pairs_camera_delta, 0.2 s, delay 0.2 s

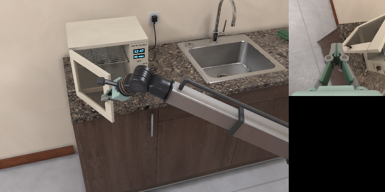R -151 7 1173, -62 28 73, 0 -93 36, 0. Base. Camera 1007, 0 -79 -61

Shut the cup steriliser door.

position x=-12 y=-21 z=+36 rotation rx=+2.9 ry=-3.0 rz=+7.5 | base forward=+0 left=+0 turn_left=+0.0
